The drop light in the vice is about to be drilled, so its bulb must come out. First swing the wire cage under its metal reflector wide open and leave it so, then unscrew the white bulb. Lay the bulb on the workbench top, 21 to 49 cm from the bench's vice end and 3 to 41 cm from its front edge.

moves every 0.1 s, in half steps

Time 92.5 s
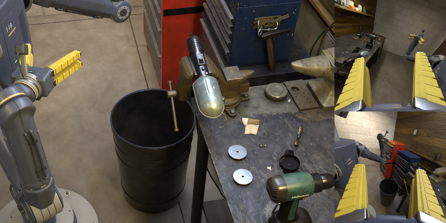C543 R432697518523507597597496477110e421779458 L459698646531507405414459469110e454779706

hold
Re482500487
Re455498467
Re434496455
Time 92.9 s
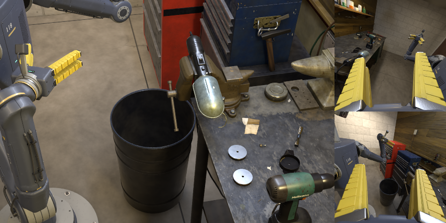C543 R432697518523507597597496477110e417779455 L459698646531507405414459469110e454780706

Re426492452
Re426488452
Re425482453
Re426478456
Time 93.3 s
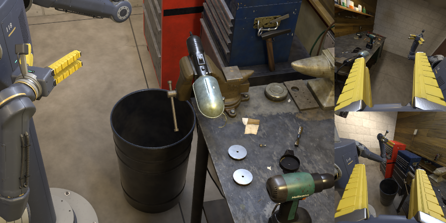C543 R432697518523507597597496477110e402776445 L459698646531507405414459469110e454780706

Re426474459
Re428470460
Re428466463
Re430462467
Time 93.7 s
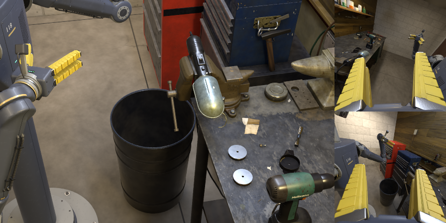C543 R432697518523507597597496477110e387769436 L459698646531507405414459469110e454780706

Re433458469
Re435456470
Re437454474
R500500500500500500460e442454478
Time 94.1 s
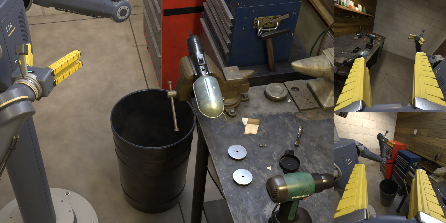C543 R432697518523507597597496477110e374760430 L459698646531507405414459469110e454780706

R516500505505502504460e465462484
R543502509511506508460
R574506517518508516500
R595508522525510520500
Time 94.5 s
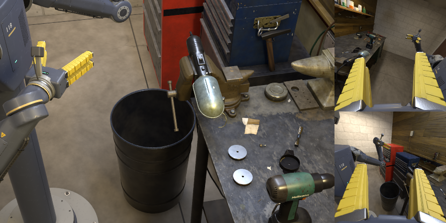C543 R442697520526500597596506474100e371754428 L459698646531507405414459469110e454779706

R606516525528514523460
R608524524530514524466
R604534524531514525500
R601542524530514524500
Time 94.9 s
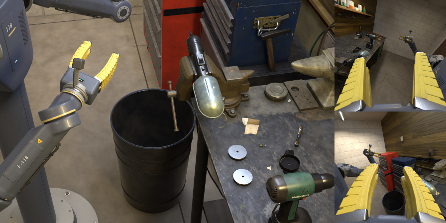C543 R464703526535486592591529470061e382758431 L459698646531507405414459469110e454779706

R594548524530514524500
R590554523530514524500
R584560524530512527500
R580564523528512526500
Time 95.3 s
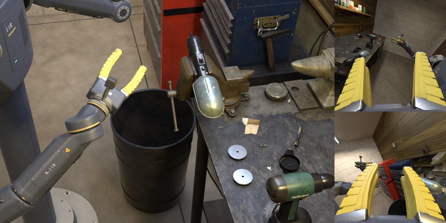C543 R482714531546474585581551471061e391769437 L459698646531507405414459469110e454779706

R572568523530514524500
R568572522530514524500
R561576522530512527500
R558578522528512526500
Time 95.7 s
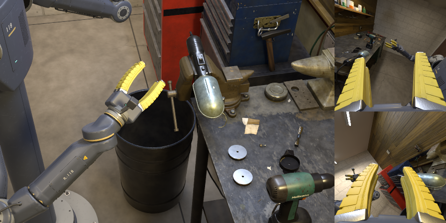C543 R496729535558467574568569477061e395780445 L459698646531507405414459469110e454779706

R554580522528512526500
R548580520530512524500
R542582521530512524500
R538584523528514526500
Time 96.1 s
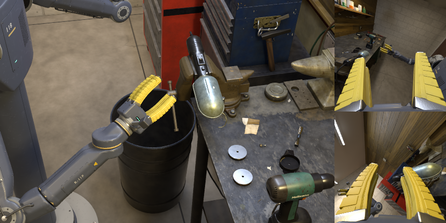C543 R505746540570464562553584488061e397793455 L459698646531507405414459469110e454779706

R535584523528514526500
R534584522530514524500
R530586524530514524500
R528588526527514524500
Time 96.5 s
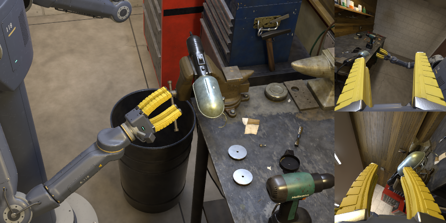C543 R512764545582466547537593503061e395806469 L459698646531507405414459469110e454779706

R524588528527514524500
R522588528527514524500
R522586531528516523500
R523584534528518523500
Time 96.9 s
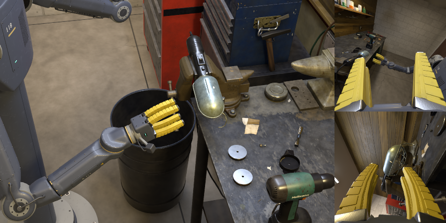C543 R517782551591473532522596518061e392818486 L459698646531507405414459469110e454779706

R524576535525518520500
R525562530520518517500e496534594
R525542523515516511500e501524580
R521526518511514508500
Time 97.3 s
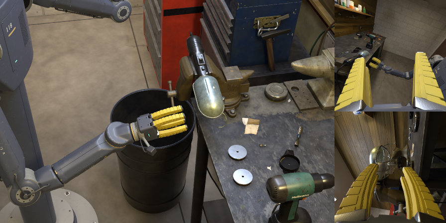C543 R522794557596479518515594529061e390826506 L459698646531507405414459469110e454779706

R513514512506508505500
hold
R502502501500502500500
hold
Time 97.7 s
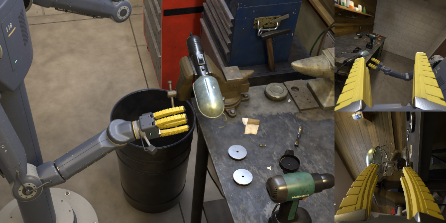C543 R523795558597480514515594530061e391827512 L459698646531507405414459469110e454779706

hold
hold
R528492503
R555486505
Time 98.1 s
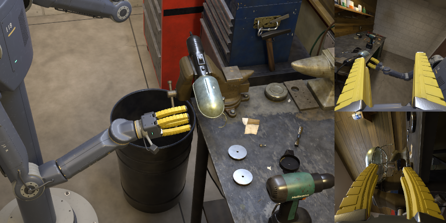C543 R527794559597480514515594530061e392827513 L459698646531507405414459469110e454780706

R565484505
R557488507
R545492506
R534496505
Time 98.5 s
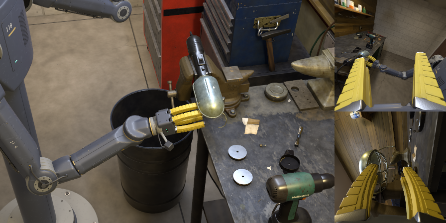C543 R538792560597480514515594530061e403823516 L459698646531507405414459469110e454779706

R518502506
R508510506
R504518505
R505526506
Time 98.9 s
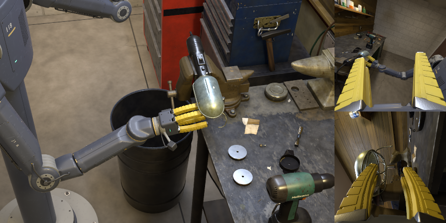C543 R540794561597480514515594530061e405823519 L459698646531507405414459469110e454779706

R509530509
R504524508
R486520502500498503500
R462514497501498506460
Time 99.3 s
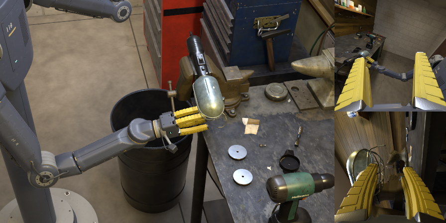C543 R539798562597481515514594530061e403825524 L459698647531507405414459469110e454779706

R447508491499498512460
R453494490497496515460
R468480487497494515500
R483466485497494515500
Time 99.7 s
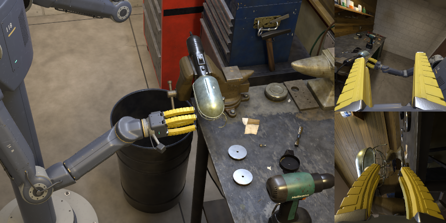C543 R530796560598490518504596529045e401822506 L459698646531507405414459469110e454780706

R495456486497494518460
R501454486497494518462
R503462490497496510500
R509474494
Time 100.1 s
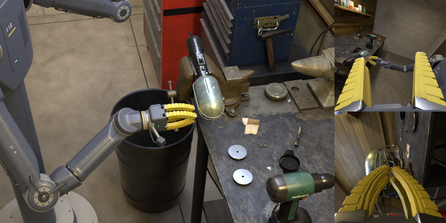C543 R530788557598500521494596527000e409814492 L459698646531507405414459469110e454780706

R514488501
R520498502
R520516510
R519530514
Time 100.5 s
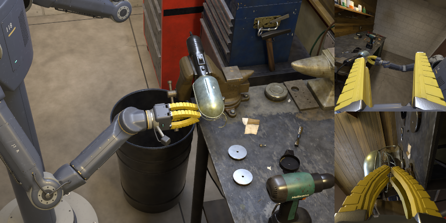C543 R534789558598500521494596527000e412813493 L459698646531507405414459469110e454779706

R524540518
R533540516
R540536519e522500531
R546532518e529496531
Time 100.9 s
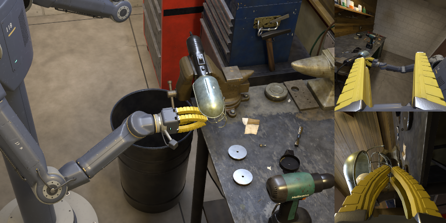C543 R542796562598499521495596527000e414814500 L459698646531507405414459469110e454779706

R551524518e534492535
R554518514e536490536
R555506513e541484532
R553502512e542482528
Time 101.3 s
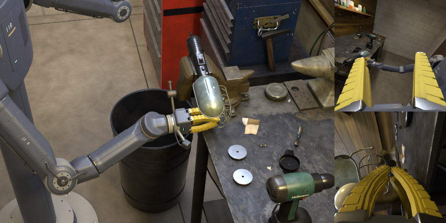C543 R553799565598499521495596527000e421812507 L459698646531507405414459469110e454779706

R549494508e539480521
R543492506e535480516
R532490503e527482510
R519490501e518488503
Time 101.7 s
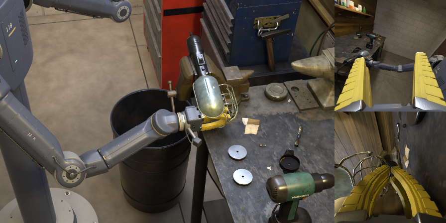C543 R561798567598500521495596527000e428808511 L459698646531507405414459469110e454779706

R484498498e490504490
R450502498e464520479
R419500506e444530475
R408486518e444532479
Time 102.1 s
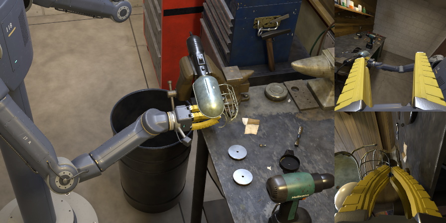C543 R549797567598500521494596527000e423811507 L459698646531507405414459469110e454780706

R412470525e452526488
R427460526500500500500
R455460522
R478466514
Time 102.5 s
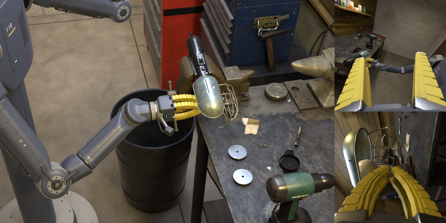C543 R536790572598500521494596526000e416815505 L459698646531507405414459469110e454780706

R494480505
hold
hold
R500500500
R503498500
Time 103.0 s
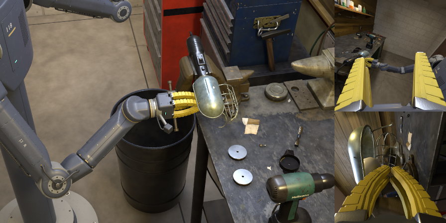C543 R536788572598500521494596527000e416815505 L459698646531507405414459469110e454780706

R514484498
R526472499
R529480501
R527500507
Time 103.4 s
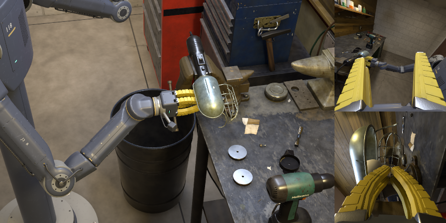C543 R540786572598500521494596526000e420813505 L459698646531507405414459469110e454779706

R541510512
R554518517
R563520519
R561518517
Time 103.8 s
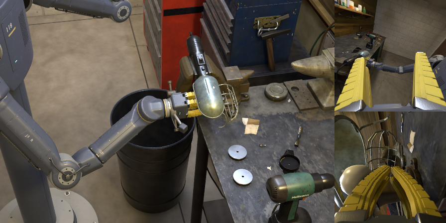C543 R550791576598499521495596527000e424812512 L459698646531507405414459469110e454779706

R563512516
R559506513
R536504509501502498500
R503506502502502494500
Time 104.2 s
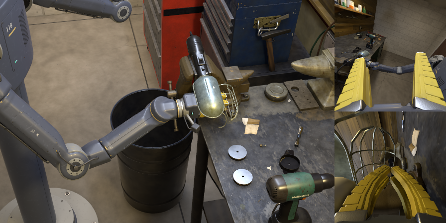C543 R559792578598496520498596528000e429810520 L459698646531507405414459469110e454779706

R453508493
R414504482499500504500
R396486474499498509500e445518418
R404470472497498508500e459506416
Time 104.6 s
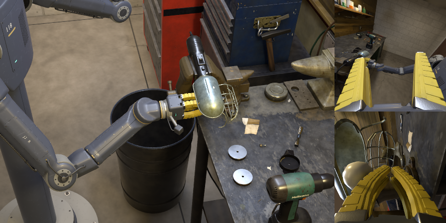C543 R542791574598499520496596527000e420815513 L459698647531507405414459469110e454780706

R446464478e487494443
R493468490e511486478
R534492505e527486507
R554520514e529490528
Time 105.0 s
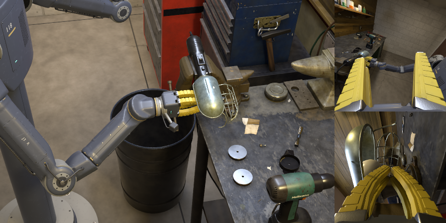C543 R542788573598500521494596527000e420813506 L459698646531507405414459469110e454780706

R566526518e536488539
R570522519e541482539
R571516517500500503500e546476538
R568508515500500503500
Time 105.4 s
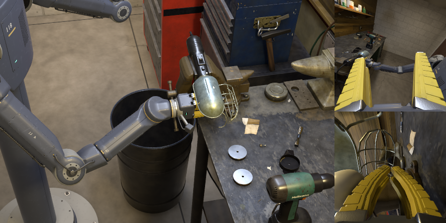C543 R556792577598499520495596527000e427810515 L459698646531507405414459469110e454779706

R543504509502500497500
R504506501502502494500
R454508492
R414504482499500504500
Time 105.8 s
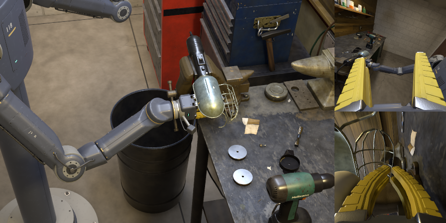C543 R553793576598496519498596528000e426812520 L459698647531507405414459469110e454779706

R396486474498498506500
R404468472498498506500
R446462478499498504500
R493466490
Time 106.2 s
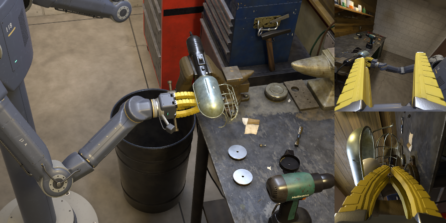C543 R538787571598500521494596527000e417815507 L459698646531507405414459469110e454780706

R535492503
R553520516
R566524521500500500500
R570522519
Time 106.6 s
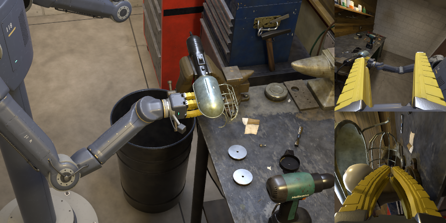C543 R549791575598500521495596527000e423813511 L459698646531507405414459469110e454779706

R570514516
R567508514
R543504509501502496500
R512506504502502494500
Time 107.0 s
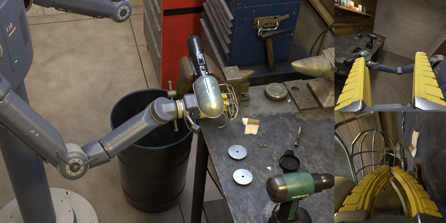C543 R559793577598496520498596528000e429810521 L459698646531507405414459469110e454779706

R496508502501502496500
hold
hold
hold
hold
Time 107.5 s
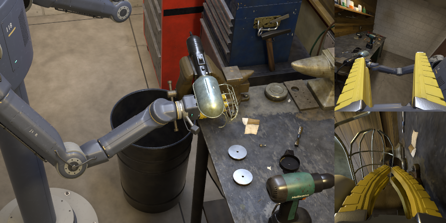C543 R559793577598495519500596528000e427811523 L459698646531507405414459469110e454780706

hold
R466504493499498504500e484506461
R433506483495498506500e464514437
R422504475487502498500e447524444
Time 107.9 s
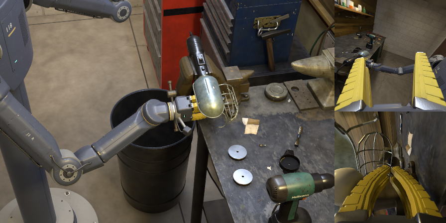C543 R550794575598498520497597525000e424813517 L459698646531507405414459469110e454780706

R433498476481504486500
R446498476476506478500
R456496473474508474540
R464494479474510471540
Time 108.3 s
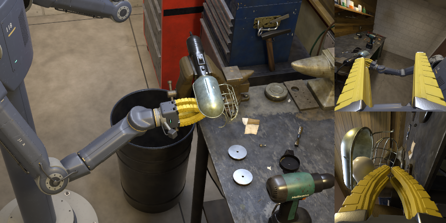C543 R540793569598486516513599508000e413819513 L459698646531507405414459469110e454780706

R468494479474510471540
R476494482473508473540
R487494488473508473540
R493494493473510473540
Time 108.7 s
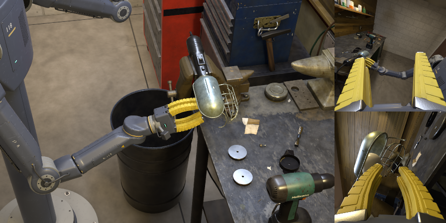C543 R535792566594470515532594488045e405823517 L459698646531507405414459469110e454780706

R495494494474510474500
R496492492473508473500
R496492495473508473500
R496492495473508473500
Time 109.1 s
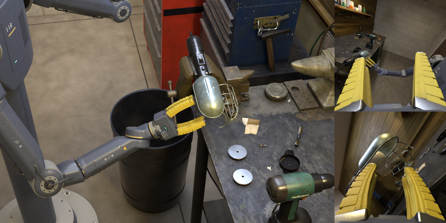C543 R534791565588455516548582469066e408821511 L459698646531507405414459469110e454779706

R496492495474508474500
R496492492473508473500
R495494494473508473500
R495492494473508473500
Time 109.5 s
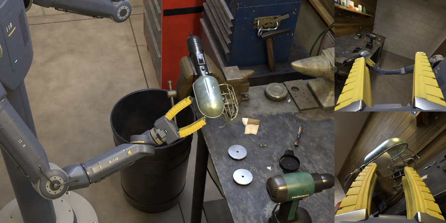C543 R533790564579442521560564451066e414816506 L459698646531507405414459469110e454779706

R496492495474508474500
R499492494474508474500
R502492497474508474500
R504490501474510474500
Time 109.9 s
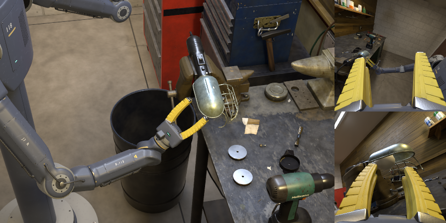C543 R533788563568433528566541438066e419812503 L459698646531507405414459469110e454779706

R506488502474510474500
R508486503474508474500
R509486501473508473500
R508488503472508474500
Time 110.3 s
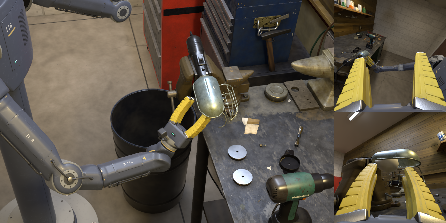C543 R535785563556427538568515428066e426808503 L459698646531507405414459469110e454779706

R506488502473508476500
R506488499481506482500
R504494501488504486500
R502496501491504491500
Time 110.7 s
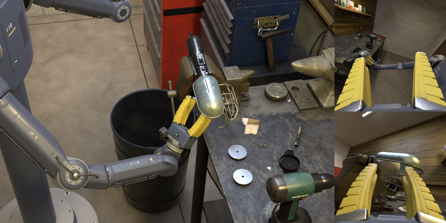C543 R536783564549425545565497424066e431804503 L459698646531507405414459469110e454779706

R502498501494502495500
R500498500497500498500
hold
hold
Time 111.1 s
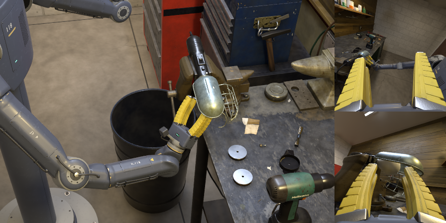C543 R536783564548425546565494424066e432803503 L459698646531507405414459469110e454780706

R510482510497500500500
R518468520496496502500
R519464521493492500500
R515476513490490500500
